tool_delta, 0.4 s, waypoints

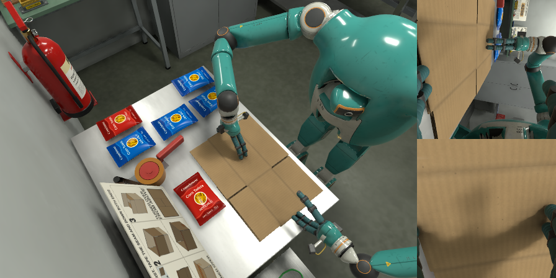R 48 967 560, 7 99 -11, 58 -13 -81, 126, tips 0 -85 141, 12 74 147, -12 74 147. L 256 907 279, -56 22 80, -13 -97 18, 126, tips 0 75 146, 12 -73 147, -12 -73 147. Base. Camera 987, -4 86 52, 100 4 0

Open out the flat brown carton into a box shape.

R500513488490500499500t500526510i500500500m500500500 L499501510496499499500t500500500i500497499m500497499 B500501500
